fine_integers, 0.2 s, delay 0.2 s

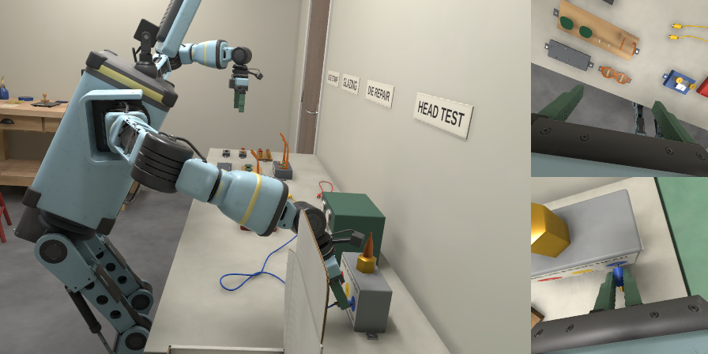R 538 -623 857, 48 -10 -87, -19 -98 1, 13. L 466 397 1133, 0 0 -100, 0 -100 0, 110. Base. Camera 145 -1391 1367, 24 93 -28, 97 -23 8
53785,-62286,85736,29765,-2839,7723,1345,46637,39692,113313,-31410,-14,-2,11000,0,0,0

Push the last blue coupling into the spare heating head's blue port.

55853,-62699,85860,29721,-2833,7828,38,46680,39685,113315,-31413,-14,-2,11000,-29,9,-6
